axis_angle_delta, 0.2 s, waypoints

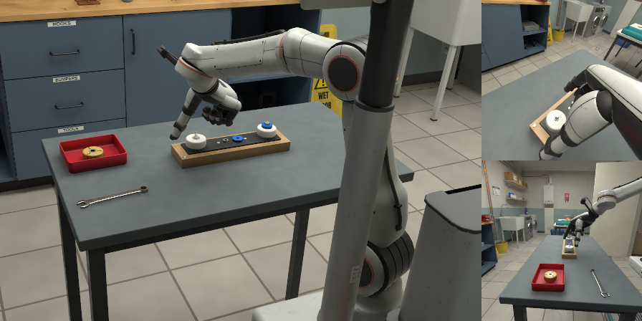R 681 131 104, 35 18 -92, 46 -89 0, 96, tips 21 -13 176, 21 147 177, 9 62 105, -14 57 94, -30 56 84. Camera -654 622 791, 79 -37 -49, -39 -92 6

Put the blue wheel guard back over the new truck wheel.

position: 0.0 0.0 0.0; gripper: 9.9; thumb: 0.0 -0.3 0.0; index: 0.0 0.1 0.0; middle: 0.0 -0.1 -0.1; ring: 0.0 0.0 0.0; little: 0.0 0.0 -0.1
